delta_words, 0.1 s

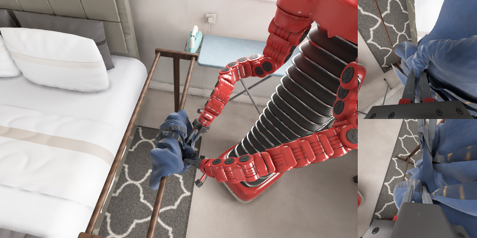R 59 992 523, -47 80 -38, -87 -48 6, 22. L 41 979 407, -54 71 45, -74 -65 15, 7. Camera 1958, 0 83 56, 100 0 0

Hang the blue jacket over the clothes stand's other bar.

R right 0 tipaway 0 close 9 L right 0 tipaway 0 close 2
